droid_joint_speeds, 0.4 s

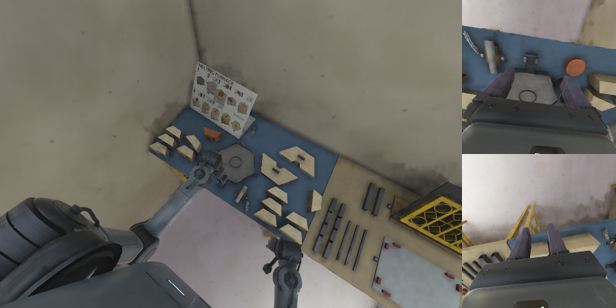R joints -21 8 -19 104 0 -82 21, 277 -154 89, 0 0 -100, -1 100 0, 36. L joints -9 1 -2 100 12 -91 -9, 381 250 132, 1 0 -100, 0 100 0, 94. Torso joints 681. Base. Camera 209 35 972, 34 24 -91, 58 -81 0

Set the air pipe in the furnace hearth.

[0.00, 0.00, 0.00, 0.00, 0.00, 0.00, 0.00, 0.62, 0.00, 0.00, 0.00, 0.00, 0.00, 0.00, 0.00, 0.00, 0.000, 0.119, 0.271, 0.053]
